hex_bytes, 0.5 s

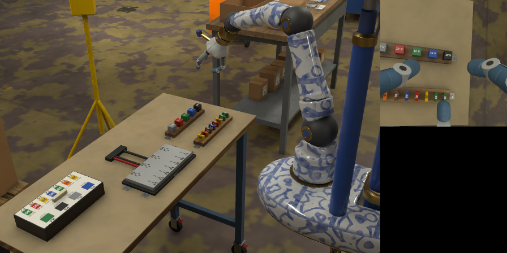R 40 742 1771, -40 81 42, 78 6 62, 61, tips 0 -39 147, 33 20 147, -33 19 147. Base. Camera 1023, -2 50 86, 100 3 0

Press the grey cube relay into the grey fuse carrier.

7861E9B869807334B690C800800800800800800800800800800800800
